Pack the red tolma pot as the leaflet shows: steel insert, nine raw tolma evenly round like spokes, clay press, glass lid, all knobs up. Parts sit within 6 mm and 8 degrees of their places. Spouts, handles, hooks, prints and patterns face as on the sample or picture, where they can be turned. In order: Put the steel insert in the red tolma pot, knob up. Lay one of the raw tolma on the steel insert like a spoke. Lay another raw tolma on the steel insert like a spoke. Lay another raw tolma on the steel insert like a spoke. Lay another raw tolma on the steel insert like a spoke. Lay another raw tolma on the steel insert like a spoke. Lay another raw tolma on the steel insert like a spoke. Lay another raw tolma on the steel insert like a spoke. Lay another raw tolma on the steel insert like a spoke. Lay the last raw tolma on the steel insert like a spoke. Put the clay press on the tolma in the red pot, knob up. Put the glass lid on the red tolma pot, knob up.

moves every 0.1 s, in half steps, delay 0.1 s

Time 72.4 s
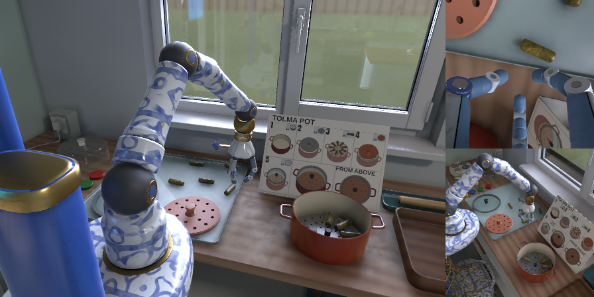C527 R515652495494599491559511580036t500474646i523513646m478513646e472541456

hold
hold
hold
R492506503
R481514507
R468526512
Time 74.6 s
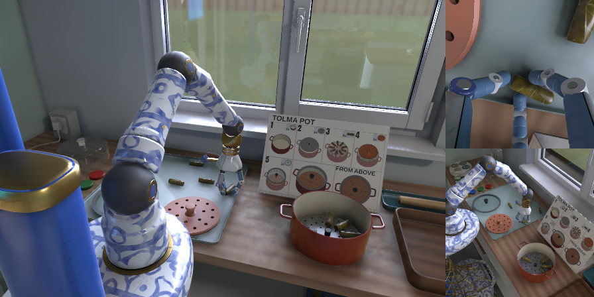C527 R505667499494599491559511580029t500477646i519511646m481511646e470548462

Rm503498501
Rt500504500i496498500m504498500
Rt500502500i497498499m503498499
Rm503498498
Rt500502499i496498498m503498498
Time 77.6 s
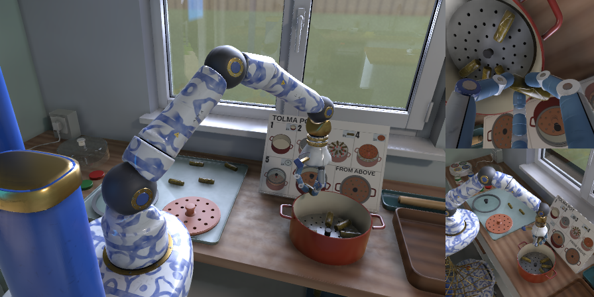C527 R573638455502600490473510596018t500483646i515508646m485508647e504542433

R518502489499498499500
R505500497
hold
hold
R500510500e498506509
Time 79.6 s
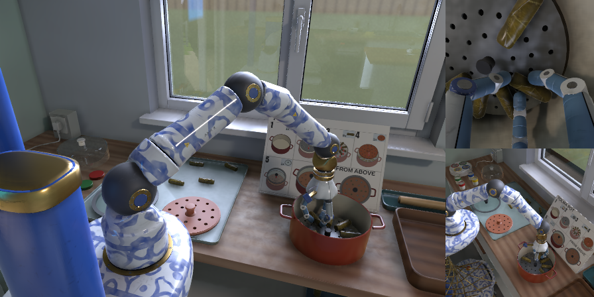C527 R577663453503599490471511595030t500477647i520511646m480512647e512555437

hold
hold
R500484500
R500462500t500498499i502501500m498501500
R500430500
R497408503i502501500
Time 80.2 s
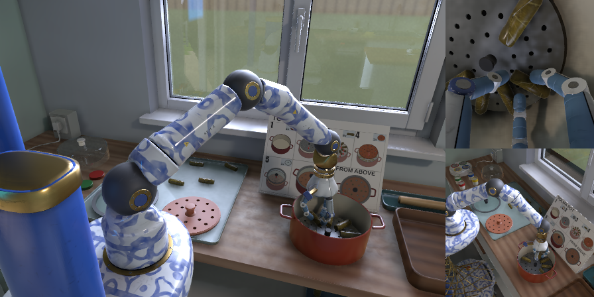C527 R577658453503599490471511595034t500475647i521512647m478512646e510551436

R482400508500494500500i501501500
R461408516499486499500
R434436529499480499500
R412468542497478500500
R399490547497476500500e433458515
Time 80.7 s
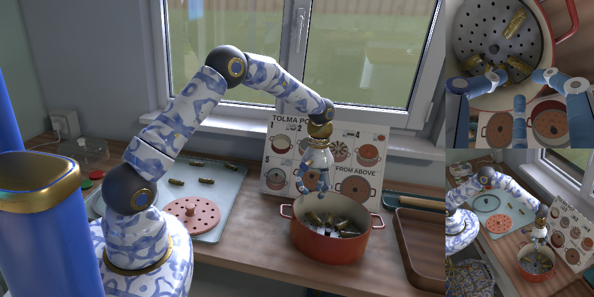C527 R567637458506599490461511591036t500474646i523513647m477513646e496535434

R396502547497478500500
R396508547497478500500
R398512545497478500500
R399514547499476499500
R399516547499476499500
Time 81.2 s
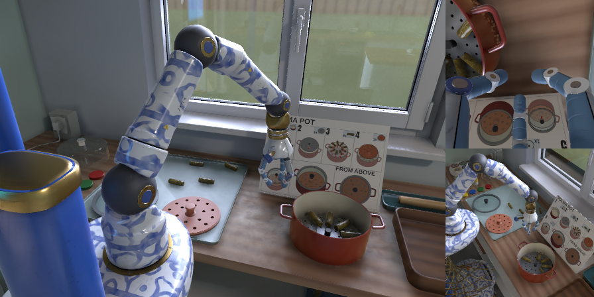C527 R540638470509599489443514581036t500474646i523513647m477513646e481528437

R398520545497478500500
R399520544497478500500
R399522544499478499500
R399522547499478499500
R399522547499476499500
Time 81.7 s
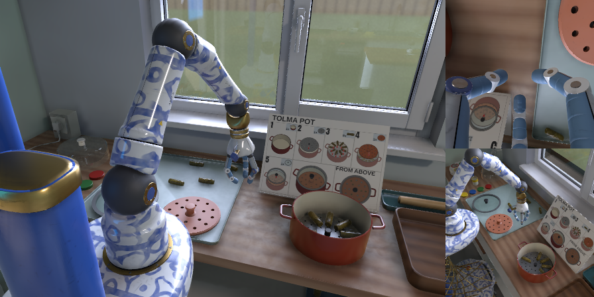C527 R516643481512599490429516569036t500474646i523513647m477513646e471526440

R399522547499476499500
R399520544497478500500
R399520544499478501500
R400522545500478500500e452516527
R400522545499478499500
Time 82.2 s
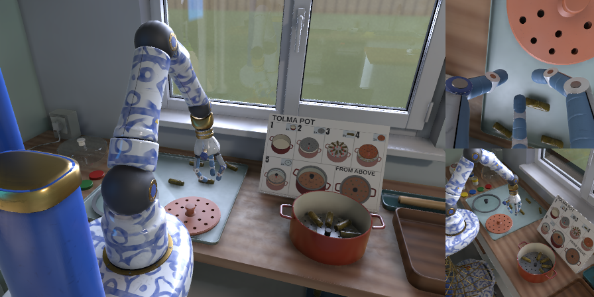C527 R487649495516598491415518550036t500474646i523513647m477513646e457529448

R402520544499480499500
R409520539500482500500
R431516529500488500500
R454510521
R478504510
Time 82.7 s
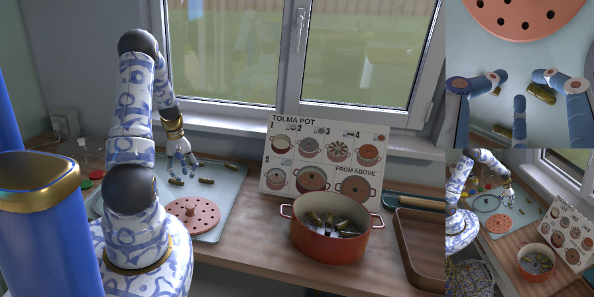C527 R465654505518598493409520537036t500474646i523513647m477513646e447535454

hold
hold
hold
hold
R498508511
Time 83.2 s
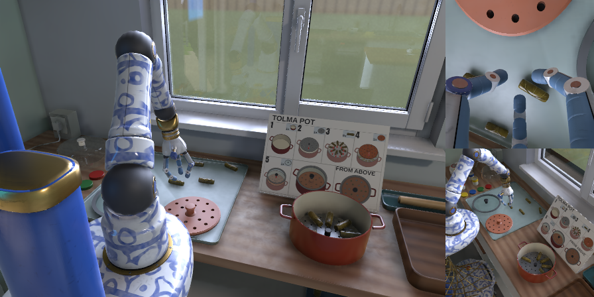C527 R463654506518598493409519537036t500474646i523513647m477513646e447535454

R496518526
R492530536500498500500
R494536537
R496536526
R498532511
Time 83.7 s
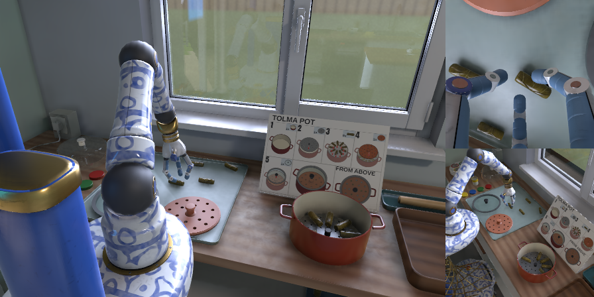C527 R461661513518598493409520536036t500474646i523513647m477513646e447541459

R499528501
R500524500
R500514500
hold
hold
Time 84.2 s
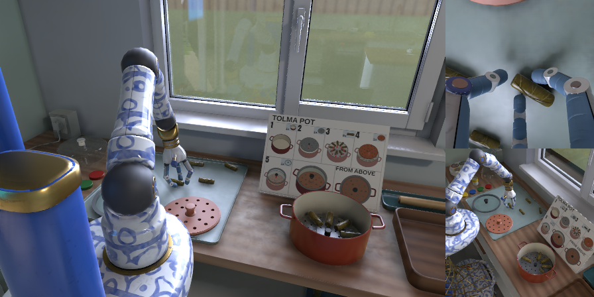C527 R461667514518598493409519536036t500474646i523513647m477513646e446546463

Rt500502500i497498500m502499500
Rt500507500i495497500m507496500
Rt500510501m509495500
Rt500504501i495497500m504498500
Rt500505500i495497500m504498500
Rt500503499i496498499m504498499
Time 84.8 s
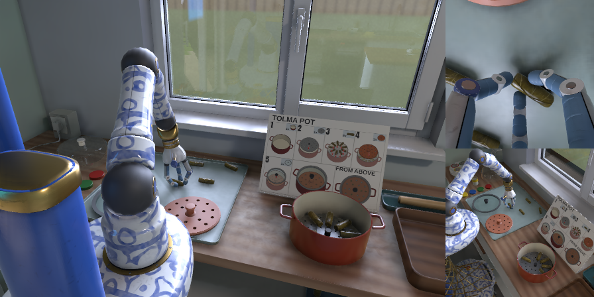C527 R461667514518598493409519536023t500481647i518510647m484509647e446546463

Ri496498498
Rt500503499m504498498
hold
hold
R500482500
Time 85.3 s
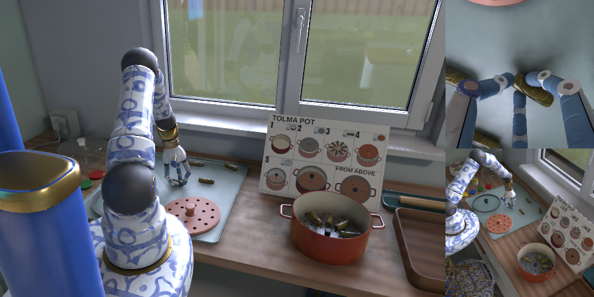C527 R461667514518598493409519536018t500484646i516509646m486508646e446546463

R504462498
R515434492
R530420481
R559432464500502500500
R582456450500504500500
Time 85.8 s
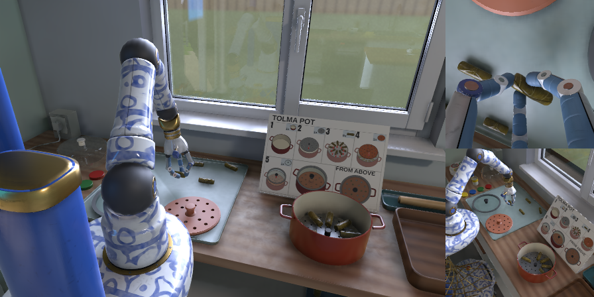C527 R466653511518598494409519536017t500484646i516509646m486508646e450535454

R595472445499504501500e536466465
R596478444499504501500e535472467
R595480442499504499500e539476468
R597482442499504499500e541480467
R597480442499504499500
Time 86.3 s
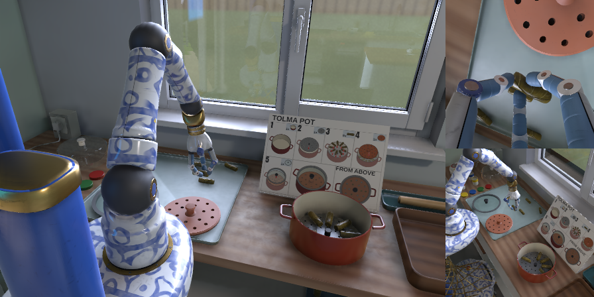C527 R490646496517598493410519539017t500484646i516509646m486508646e461527445

R597480442499504499500
R597480442500504500500
R597482442500504500500
R597480442500504497500
R596480444500504497500
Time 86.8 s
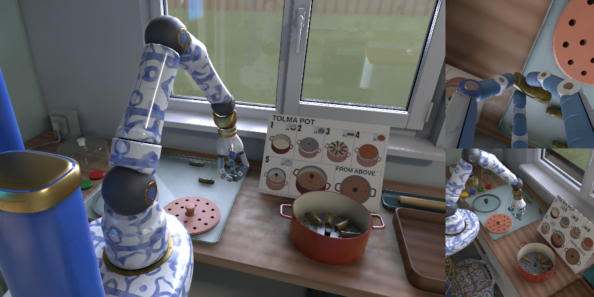C527 R516641480517598492411518542017t500484646i516509646m486508646e472524436

R596484444500504500500
R597486442500504500500
R597490442499504499500
R597492442499504499500
R599496441501504499500
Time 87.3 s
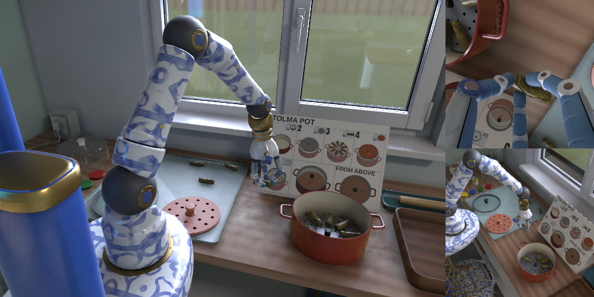C527 R542637465516598491413519546017t500484646i516509646m486508646e483525430

R599500441501504499500
R596504444500504497500
R589508448
R569506459
R545504471500502500500
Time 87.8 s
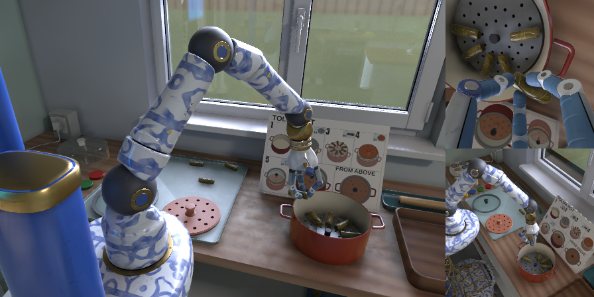C527 R566638450516598490414519548017t500484646i516509646m486508646e497531426

R520502486e510508504
hold
R499500501
hold
hold
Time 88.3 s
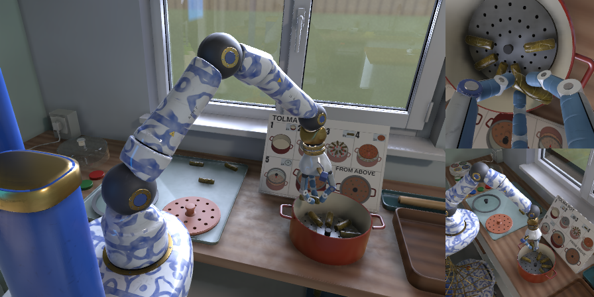C527 R570639447516598490415519549017t500484646i516509646m486508646e498532427

hold
R499510501
R500526503
R502550504
R500568503
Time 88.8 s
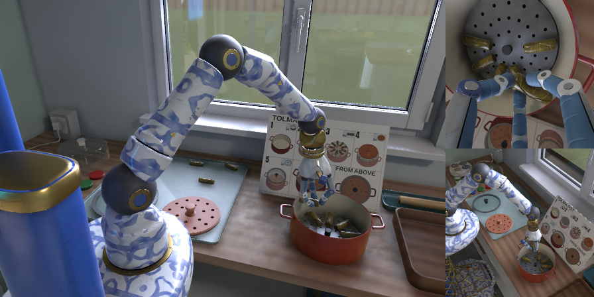C527 R570644448516598490415519549017t500484646i516509646m486508646e500535428

R499576501
R499572501
R500556500
R500540500
R500528500
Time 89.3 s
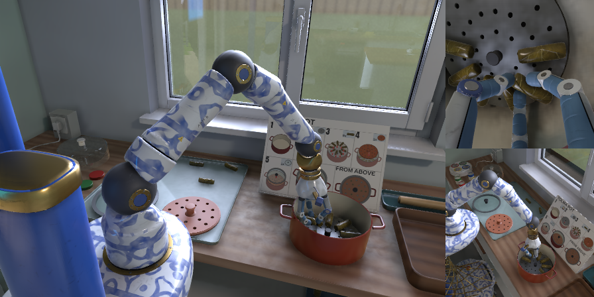C527 R570661448516598490415519549017t500484646i516509646m486508646e506543432

R500520500
R500512500t500499500i499500500m501500500
Rt500495500i503502500m496502500
Rt500492500i505503500m494504500
Rt500493500m494504500
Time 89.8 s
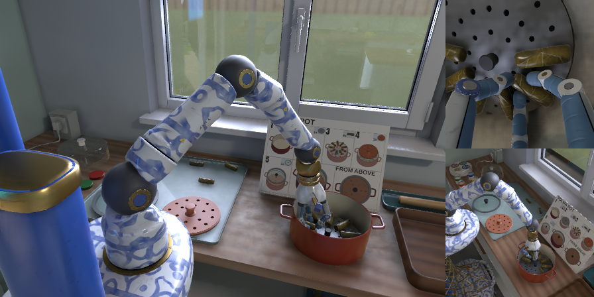C527 R570664448516598490415519549022t500481646i517510647m484509646e507545433

Rt500496500i503502500
hold
Rm499500500
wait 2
R500482500
R500462500t500498500i502501500m498501500
